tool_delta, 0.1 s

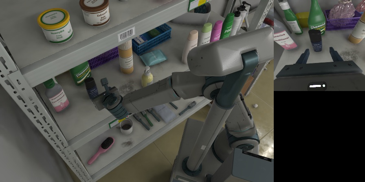R -191 804 596, -48 53 70, 82 -1 57, 71. Camera 898, -2 80 60, 100 3 0

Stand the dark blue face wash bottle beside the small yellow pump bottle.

R505492502502500499500
